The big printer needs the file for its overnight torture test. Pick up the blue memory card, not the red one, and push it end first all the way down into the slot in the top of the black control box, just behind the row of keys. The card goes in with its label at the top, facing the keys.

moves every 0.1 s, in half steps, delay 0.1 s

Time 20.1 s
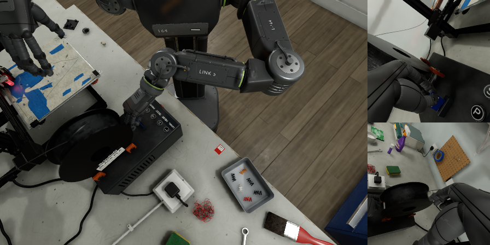C569 R431574317500600500498500400081t513490603i518589604m503590605r489590602l476588586e388547400 L456638306492595468585523547000t515463603i518452606m502454605r490438602l477433592e555612325

L499504504
L501504502501500504500
L504504501506500506500
L506504498510500509500
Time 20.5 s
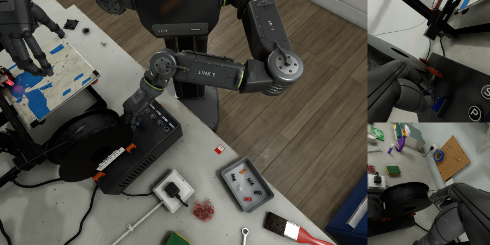C569 R431574317500600500498500400081t513490603i518589604m503590605r489590602l476588586e388547400 L456639306491595469585523547000t515463603i518452606m502454605r490438602l477433592e554613325

L508504497
hold
hold
L503500501
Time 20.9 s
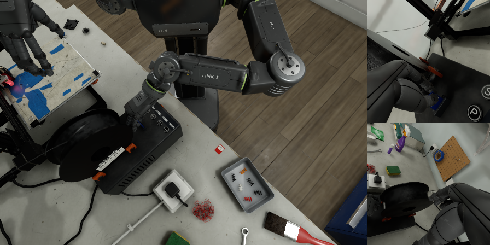C569 R431574317500600500498500400081t513490603i518589604m503590605r489590602l476588586e388547400 L456640306488595473584525548000t515462603i518452606m502454605r490438602l477433592e556614326

hold
hold
L504502501504500505500
L506504498508500510500
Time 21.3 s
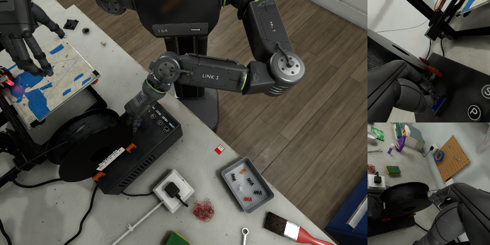C569 R431574317500600500498500400081t513490603i518589604m503590605r489590602l476588586e388547400 L456640306487595473584525548000t515462603i518452606m502454605r490438602l477433592e556615326

L506506498510500511500
L506508498510500511500
L506510498509500507500
L506512498506500506500
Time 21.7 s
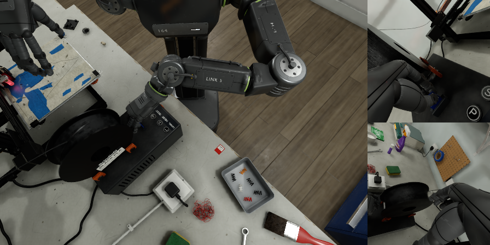C569 R431573317500600500498500400081t513490603i518589604m503590605r489590602l476588586e388547400 L457641306482596478583527549000t515462603i518451607m502454605r490438602l477433592e559617327

L504512499
L504514499
hold
L502512499
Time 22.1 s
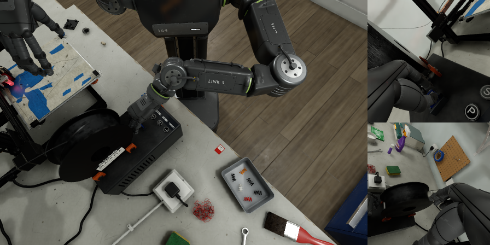C569 R431573317500600500498500400081t513490603i518589604m503590605r489590602l476588586e388547400 L457642305480596479582528549000t516461602i518451607m502454606r490438602l477433592e559618327

L502510499502500499500
hold
Lt499496498
Lt497495498
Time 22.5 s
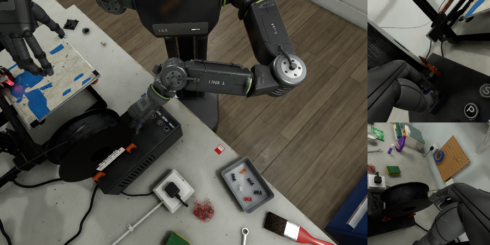C569 R431573317500600500498500400081t513490603i518589604m503590605r489590602l476588586e388547400 L457642305480596480582528549000t517461602i518451607m502454605r490438602l477433592e559619327

Lt496495498
Lt495495498
Lt494499499i500493500m499493500
Lm500492499
Lt494499499i499493500m500492499
Lt497499499i500489500m500491499
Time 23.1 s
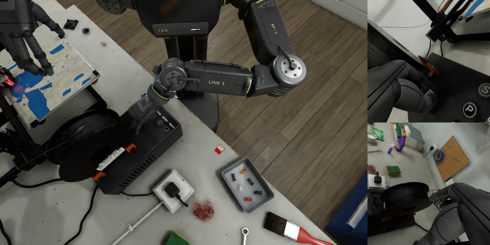C569 R431573317500600500498500400081t513490603i518589604m503590605r489590602l476588586e388547400 L457643305480596480583527550000t513461602i517447607m501449605r489438602l477433592e560619327

Lt499499500i500494501m498490501
Lt501499500i501497501m498493501
Lt503499500
Lt504499500
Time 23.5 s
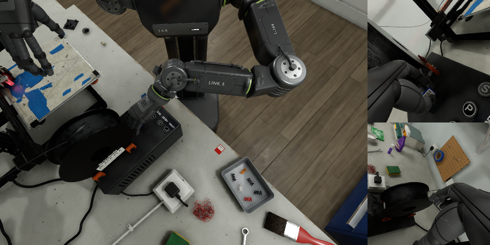C569 R431573317500600500498500400081t513490603i518589604m503590605r489590602l476588586e388547400 L457643305480596480582527550010t512461602i517438607m500439605r489438602l477433592e560619327

Lt504500500i500501500
Lt504500500
hold
Lt502499500
Lt500499500
Lt499499500
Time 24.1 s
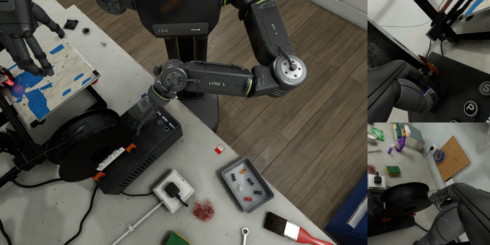C569 R431573317500600500498500400081t513490603i518589604m503590605r489590602l476588586e388547400 L457643305480596480582527550010t516461602i518440608m500439605r489438602l477433592e560619327

Lt498499500
Lt497499500
L501498504
L504494505t497499500
L505490502
L506490500t499499499
Lt501499499e502490499
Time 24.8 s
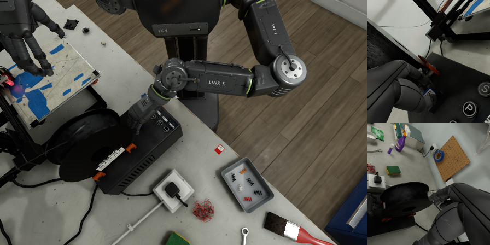C569 R431574317500600500498500400081t513490603i518589604m503590605r489590602l476588586e388547400 L457642305480596480582527550010t513461603i518440608m500439605r489438602l477433592e560619327

L502494499t502499500
Lt503499500
Lt504500500
hold
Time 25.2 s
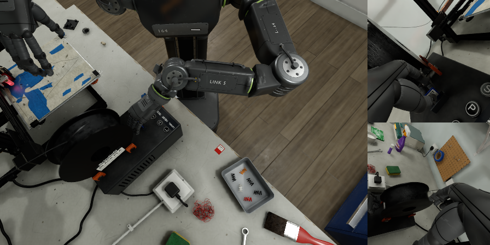C569 R431573317500600500498500400081t513490603i518589604m503590605r489590602l476588586e388547400 L458641305480596480582527550010t514461603i518440608m500439605r489438602l477433592e560617327

hold
Lt500499500i500509498m503509501
Lt498499500i500513498m503508502
Lt496498499i500512498m502508501
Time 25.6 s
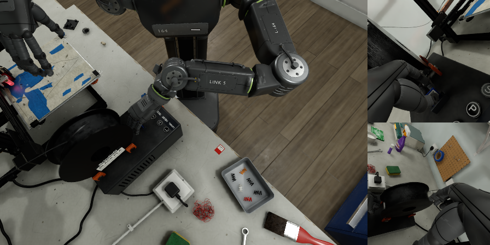C569 R431574317500600500498500400081t513490603i518589604m503590605r489590602l476588586e388547400 L457641305480596480583527550009t517462602i518441607m501440606r489438602l477433592e560617327

Lt495498499m501510499
Li500507498
Lt496498499i499509498
hold
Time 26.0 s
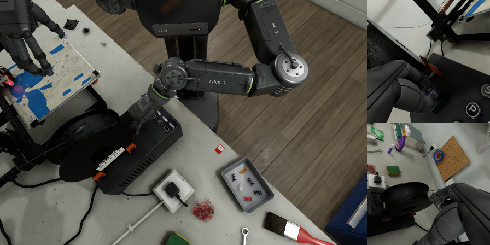C569 R431574317500600500498500400081t513490603i518589604m503590605r489590602l476588586e388547400 L457641305480596480583527550000t514462603i518450606m503452606r490438602l477433592e560617327

Lt499497499m500503499
Lm500504498
Lt501496498i500506498m500505497
hold
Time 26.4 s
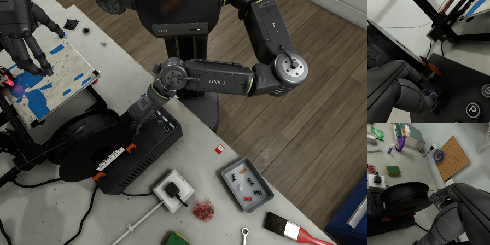C569 R431574317500600500498500400081t513490603i518589604m503590605r489590602l476588586e388547400 L457641305480596480582527550000t513463603i517452606m503454606r490438602l477433592e560617327

hold
L504498499508500499500
L503498497516500498500
L502500495517500500500
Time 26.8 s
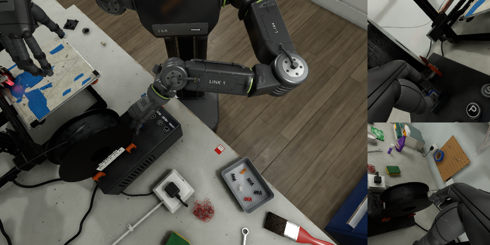C569 R431574317500600500498500400081t513490603i518589604m503590605r489590602l476588586e388547400 L457641305480596481583527550000t514464603i518452606m503455605r490438602l477433592e560617327

L503504497513500502500
L504508499
L504510501
L504512501
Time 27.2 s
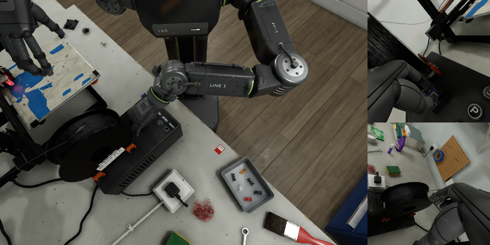C569 R431574317500600500498500400081t513490603i518589604m503590605r489590602l476588586e388547400 L457642304480597489582523552000t515464603i518453606m503455605r490438602l477433592e560617327

L503510501
L503508501
hold
L503506501m501499501
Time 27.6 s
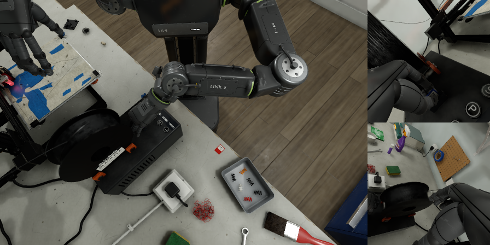C569 R431573317500600500498500400081t513490603i518589604m503590605r489590602l476588586e388547400 L457643304480597489582523552000t515463602i518452606m503455605r490438602l477433592e560618327

hold
Lt499496499m502499502
hold
Lt498497499
Lt497496498m499500500
Lt499500500i500493501m500493500
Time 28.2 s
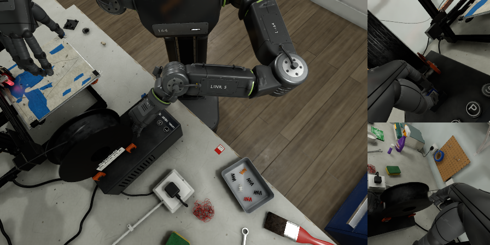C569 R431574317500600500498500400081t513490603i518589604m503590605r489590602l476588586e388547400 L458643304480597489582523552000t515463603i518452606m505454606r490438602l477433592e560618327

Li500493500m501492499
Li499493500m503492499
Li500492500m502491500
Li500492500m501490501
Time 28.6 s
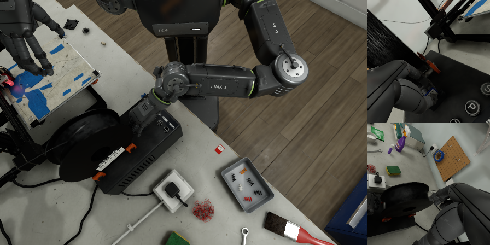C569 R431573317500600500498500400081t513490603i518589604m503590605r489590602l476588586e388547400 L458643305480597489582523552003t515461602i517445606m506446605r490438602l477433592e560618327

Lt498501501i501495501m500493502
Lm499497501
Lt497501500
Li500501500
hold
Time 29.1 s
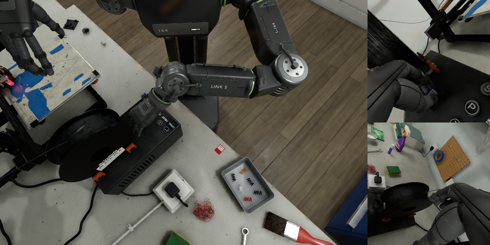C569 R431573317500600500498500400081t513490603i518589604m503590605r489590602l476588586e388547400 L458643305480597489582523552011t515462602i518439607m506438606r490438602l477433592e560618327

hold
L500504500
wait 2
L503500501
L506492504t498501501
L506480506
L507464508
L512452511t501500500
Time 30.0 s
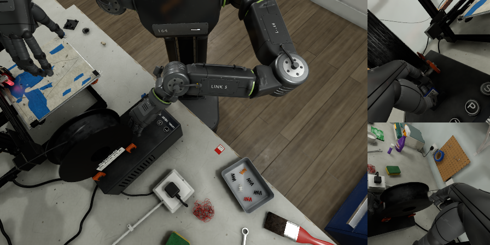C569 R431574317500600500498500400081t513490603i518589604m503590605r489590602l476588586e388547400 L458642305480597489582523552011t513463602i518439607m505438606r490438602l477433592e560618327

L519446512i500499499m499499499
L528448513t502500500i500497499
L534452511m498499499
L529466509i500498499
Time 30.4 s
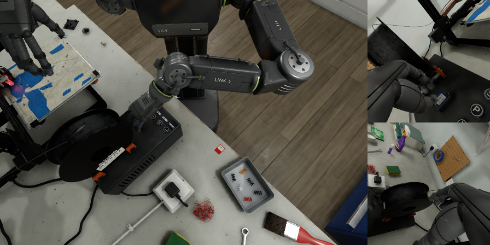C569 R431573317500600500498500400081t513490603i518589604m503590605r489590602l476588586e388547401 L460635306480597489582523552012t514463602i518439607m505438606r490438602l477433592e562614327

Lm499499500
L510490503
hold
hold
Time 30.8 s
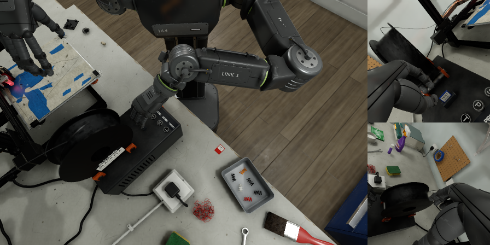C569 R431573317500600500498500400081t513490603i518589604m503590605r489590602l476588586e388547400 L464631307480597489582523552014t515463603i518437606m503437605r490438602l477433592e565612328

hold
L525490510t498520502i499502500m500502500l500504500e526488508
L551478518t498525502i499496500m500496500r500494500l500498500e546486516
L578468528t498528501i500490500m500490500r500489500l500492500e571478528
L590462532t499523500i500485500m500485500r500486500l500486498e578482534
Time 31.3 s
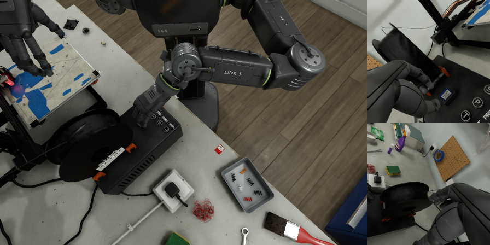C569 R431574317500600500498500400081t513490603i518589604m503590605r489590602l476588586e388547400 L466630308480597489582523552027t513476605i517437606m503437605r490438602l477434592e568610329

L589460530t500521500i500483500m500483500r500482500l500486496
L580466529t500520499i500486500m500482500r500483500l500487495
L566472524i500491499l499490495
L551478518i500493498r500493499
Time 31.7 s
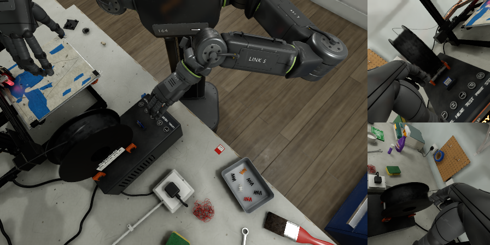C569 R431573317500600500498500400081t513490603i518589604m503590605r489590602l476588586e388547400 L481623312480597489582523552079t512507604i518416606m503415606r489415603l477416588e582607336

L532484514l500498499
Li500497499r500498500
hold
hold
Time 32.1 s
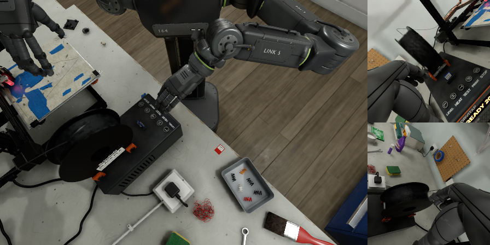C569 R431573317500600500498500400081t513490603i518589604m503590605r489590602l476588586e388547400 L486621314480597489582523552081t512510603i518411604m503411606r489410602l476412585e586607338

hold
hold
L501500502
hold
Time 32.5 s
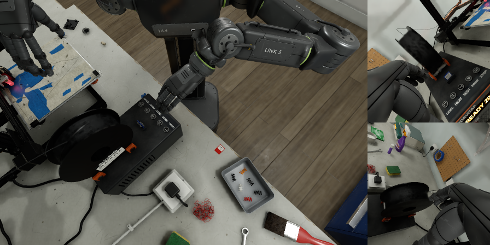C569 R431574317500600500498500400081t513490603i518589604m503590605r489590602l476588586e388547400 L486621314480597489582523552081t512511603i518411604m503411606r489410602l476412586e586607338

hold
hold
hold
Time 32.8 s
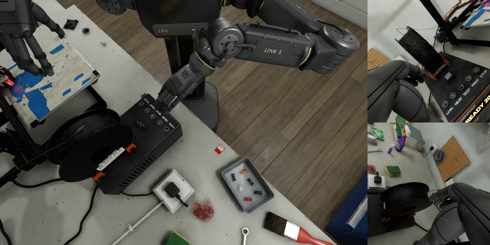C569 R431573317500600500498500400081t513490603i518589604m503590605r489590602l476588586e388547400 L486621314480597489582523552081t512511603i518411604m503411606r489410602l476412586e586607338

hold
hold
hold
hold
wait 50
done
